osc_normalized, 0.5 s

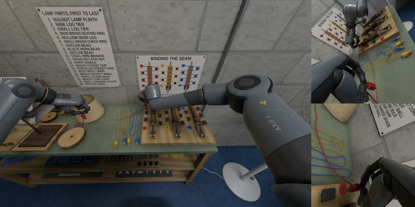R 696 63 831, 38 -20 -90, 65 75 10, 0, tips 17 37 108, 24 51 109, 6 44 69, -13 41 62. L 509 371 911, 19 6 -98, -50 87 -4, 0, tips 18 -38 107, 24 -52 109, 6 -44 69, -13 -41 61. Base. Head 0 40. Camera 135 0 1286, 77 0 -64, 0 -100 0

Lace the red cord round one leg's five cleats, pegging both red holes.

[0.000, 0.000, 0.000, 0.000, 0.000, 0.000, 1.00, 0.000, 0.000, 0.000, 0.000, 0.000, 0.000, 0.000, 0.000, 0.000, 0.000, 0.000, 0.000, 0.164, 0.063, 0.668, 0.075, -0.276, 0.162, 0.99, 0.000, 0.000, 0.000, 0.000, 0.000, 0.000, 0.000, 0.000, 0.000, 0.000, 0.000, 0.000, 0.000, 0.000, 0.000, 0.000, 0.000]
